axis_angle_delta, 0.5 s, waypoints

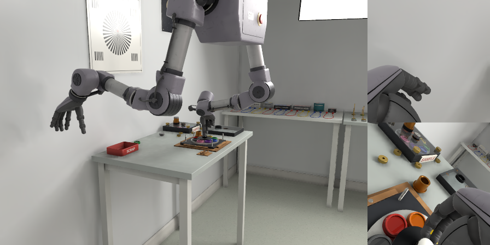R 313 -378 65, -1 1 -100, 40 -92 -1, 28, tips 14 25 125, 22 68 125, 5 68 125, -12 43 56, -28 40 51. L 511 317 190, 0 0 -100, -100 0 0, 96, tips 15 12 123, 26 -105 124, 5 -106 125, -16 -106 122, -40 -102 103. Base. Camera -474 1054 434, 53 -83 -19, -84 -54 0

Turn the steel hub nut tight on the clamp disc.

right position: -0.1 0.2 0.0; rotation: 0.00 -0.01 1.00 65.9; gripper: 2.8; thumb: 0.0 0.0 0.0; index: 0.0 0.0 0.0; middle: 0.0 0.0 0.0; ring: 0.0 -0.3 1.0; little: 0.0 -0.2 0.7
left position: 0.0 -0.1 0.0; rotation: 0.60 -0.79 0.16 0.1
base: 0.0 0.0 0.0
